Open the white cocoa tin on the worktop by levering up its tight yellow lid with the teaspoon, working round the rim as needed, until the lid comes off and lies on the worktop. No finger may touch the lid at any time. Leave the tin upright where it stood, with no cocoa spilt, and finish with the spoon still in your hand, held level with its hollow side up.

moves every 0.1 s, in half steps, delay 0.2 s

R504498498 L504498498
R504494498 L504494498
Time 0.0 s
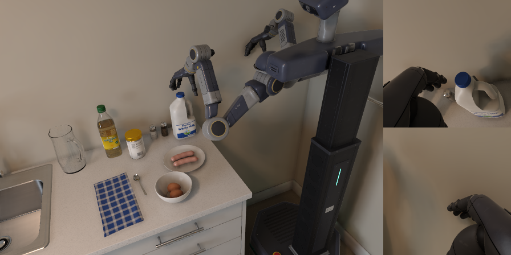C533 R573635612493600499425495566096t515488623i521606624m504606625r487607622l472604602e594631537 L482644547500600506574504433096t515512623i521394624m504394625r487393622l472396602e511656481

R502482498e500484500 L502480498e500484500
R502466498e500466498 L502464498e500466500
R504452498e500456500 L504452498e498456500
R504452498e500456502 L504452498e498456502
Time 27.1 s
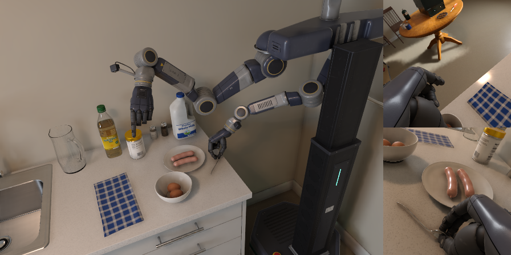C533 R512715510494593463400496507000t517541621i522556623m506550623r490540561l479540555e615645519 L439633462474596497489500599072t515512623i515394624m507456574r490460566l478461559e502639509

R506488500r500501498l500500498
R504478502t501521490i498490496m499488493r500501498l500501498
R504472506t499514494i499493498m499491495
R505470510e497486490
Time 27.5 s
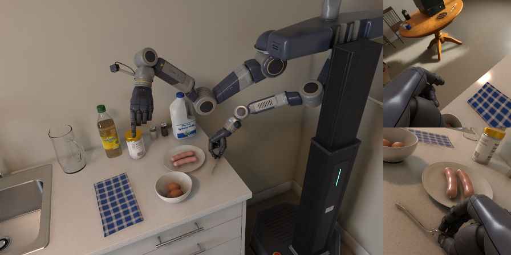C533 R512714510494593463400497507000t517540622i523555623m506549623r490541558l479540553e615645519 L438633462474596497489500599072t515512623i515394624m507456574r490460566l478461559e502639509

R503468512r499501499l500501499
R503464514
R505462518t500516494i498491497m502489495r499501499
R504458522
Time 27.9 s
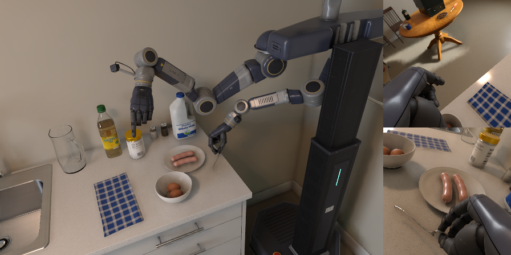C533 R513708512494593463400496507000t516540622i523555624m503549623r490541557l478541551e616643516 L439633462474596497489500599072t515512623i515394624m507456574r490460566l478461559e502639509

R504456522
R505472514
R504490504t499516493i499490496m503490493r500501500
hold
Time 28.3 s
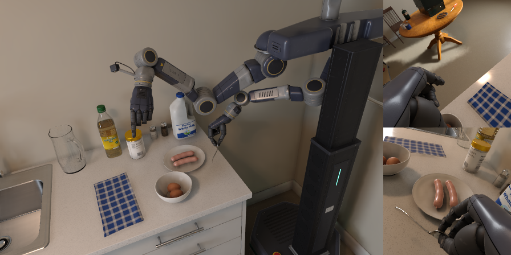C533 R513699517494593463400496507000t516540622i523555624m502548624r490542556l478542551e616641514 L438633462474596497489500599072t515512623i515394624m507456574r490460566l478461559e502639509

hold
hold
Li501500500m499501505r500500501
Li503500500m499499521r500502512l501502506
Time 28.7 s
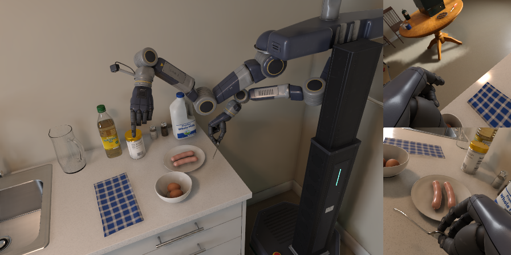C533 R513698518494593463400497507000t516540622i524555624m503548624r490543556l478542551e615641514 L438633462474596497489500599072t515512623i515394624m507456574r490460566l478461559e502639509

Li505500500m498478542r498492537l501500526
Rt497516493 Li505499500m498445545r497461554l497477546
Lm499446529r495435542l492441539
Lm500459509r498448520l492437517
